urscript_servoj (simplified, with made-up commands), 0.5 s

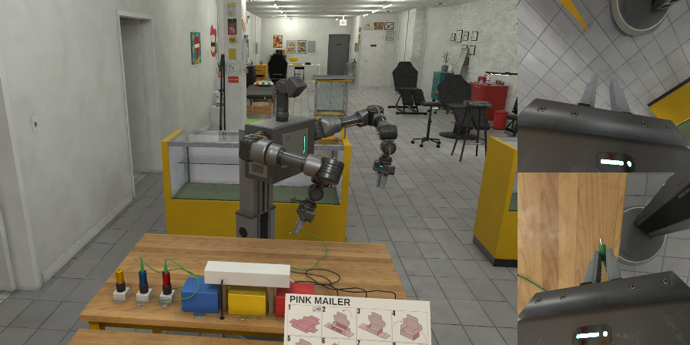R joints 84 -8 -121 123 -72 3 -11, 230 -106 64, -26 -33 -91, -78 63 0, 10. L joints 112 62 -118 119 -73 11 36, 420 387 204, -5 -13 -99, -94 34 0, 23. Torso joints 840. Base. Camera 1303 -1680 943, -61 73 -30, 77 64 0
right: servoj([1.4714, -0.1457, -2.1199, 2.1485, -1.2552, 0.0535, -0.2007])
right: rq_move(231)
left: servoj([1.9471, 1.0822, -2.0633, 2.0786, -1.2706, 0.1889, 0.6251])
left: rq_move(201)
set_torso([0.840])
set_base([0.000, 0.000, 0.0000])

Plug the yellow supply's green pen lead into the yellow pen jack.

right: servoj([1.6315, -0.1455, -2.0300, 2.2755, -1.2129, 0.1842, -0.1037])
right: rq_move(255)
left: servoj([1.9461, 1.0822, -2.0639, 2.0776, -1.2698, 0.1881, 0.6241])
set_base([0.000, 0.000, 0.0006])
